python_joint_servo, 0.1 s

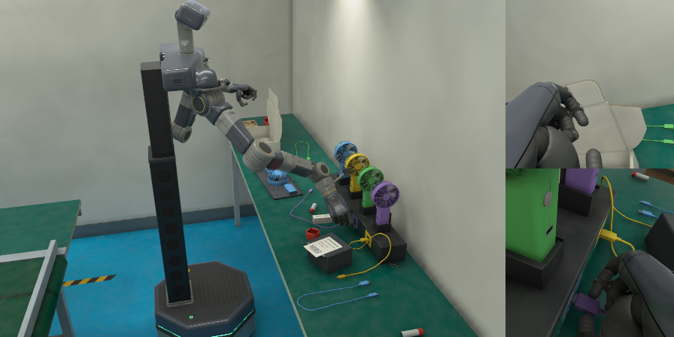R joints 50 57 -103 54 18 -61 137, 580 -453 31, 39 -1 -92, -1 -100 0, 10, tips 17 28 107, 18 63 108, 6 45 62, -10 43 56, -22 42 51. L joints -26 -20 81 137 54 -75 -4, 352 349 305, 44 -16 -88, -86 -34 -37, 17, tips 17 -25 106, 17 -70 108, 6 -44 74, -10 -40 66, -22 -39 59. Torso joints 693. Base. Camera -79 -1961 1051, 16 89 -43, 98 -20 -4
right.servo_j([0.876, 0.991, -1.798, 0.940, 0.321, -1.056, 2.383])
right.gripper.move(0.010)
right.move_thumb(0.017, 0.028, 0.107)
right.move_index(0.018, 0.063, 0.108)
right.move_middle(0.006, 0.045, 0.062)
right.move_ring(-0.010, 0.043, 0.056)
right.move_little(-0.022, 0.042, 0.051)
left.servo_j([-0.462, -0.355, 1.407, 2.397, 0.942, -1.306, -0.067])
left.gripper.move(0.017)
left.move_thumb(0.017, -0.025, 0.106)
left.move_index(0.017, -0.070, 0.108)
left.move_middle(0.006, -0.044, 0.074)
left.move_ring(-0.010, -0.040, 0.066)
left.move_little(-0.022, -0.039, 0.059)
torso.move(0.693)
base.move(0.000, 0.000, 0.000)

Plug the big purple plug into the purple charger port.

right.servo_j([0.908, 0.978, -1.811, 0.978, 0.286, -1.065, 2.419])
right.gripper.move(0.016)
right.move_thumb(0.017, 0.025, 0.107)
right.move_index(0.017, 0.069, 0.108)
right.move_middle(0.006, 0.044, 0.068)
right.move_ring(-0.010, 0.042, 0.059)
right.move_little(-0.022, 0.041, 0.054)
left.move_thumb(0.016, -0.024, 0.106)
left.move_ring(-0.010, -0.040, 0.065)
left.move_little(-0.021, -0.039, 0.059)
